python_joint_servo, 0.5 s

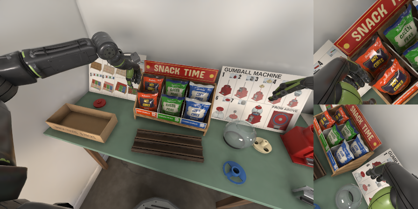R joints 111 85 -77 120 -77 81 -169, 377 -323 337, 0 1 -100, 89 46 0, 96, tips 15 -12 123, 21 106 124, 4 106 125, -13 107 122, -28 104 102. L joints 104 48 -97 95 82 -63 34, 561 194 239, -6 0 -100, -96 29 5, 32, tips 15 -24 124, 21 -71 126, 4 -71 126, -13 -70 121, -27 -72 109. Torso joints 461. Base. Head 9 45. Camera 103 12 582, 70 11 -71, 16 -99 0
right.servo_j([1.934, 1.491, -1.345, 2.091, -1.347, 1.417, -2.942])
right.gripper.move(0.096)
right.move_thumb(0.015, -0.012, 0.123)
right.move_index(0.021, 0.106, 0.124)
right.move_middle(0.004, 0.106, 0.125)
right.move_ring(-0.013, 0.107, 0.122)
right.move_little(-0.028, 0.104, 0.102)
left.servo_j([1.819, 0.835, -1.694, 1.664, 1.437, -1.102, 0.601])
left.gripper.move(0.032)
left.move_thumb(0.015, -0.024, 0.124)
left.move_index(0.021, -0.071, 0.126)
left.move_middle(0.004, -0.071, 0.126)
left.move_ring(-0.013, -0.070, 0.121)
left.move_little(-0.027, -0.072, 0.109)
torso.move(0.461)
base.move(0.000, 0.000, 0.000)
head.move(0.158, 0.787)

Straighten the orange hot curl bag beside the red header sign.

right.servo_j([1.935, 1.491, -1.344, 2.092, -1.346, 1.418, -2.941])
left.servo_j([1.752, 0.735, -1.769, 1.722, 1.032, -1.005, 1.056])
left.gripper.move(0.014)
left.move_thumb(0.015, -0.030, 0.123)
left.move_index(0.021, -0.066, 0.125)
left.move_middle(0.004, -0.068, 0.125)
left.move_ring(-0.013, -0.068, 0.121)
left.move_little(-0.028, -0.070, 0.109)
